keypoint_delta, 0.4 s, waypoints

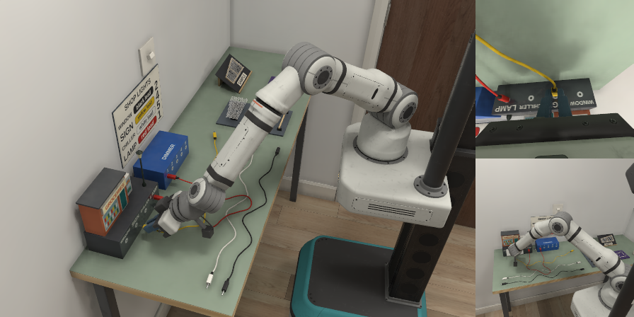R -216 919 837, -69 70 21, -29 0 -96, 10. Camera 971, 1 64 77, 100 -1 0

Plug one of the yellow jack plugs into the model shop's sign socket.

R486501507494499486501499505
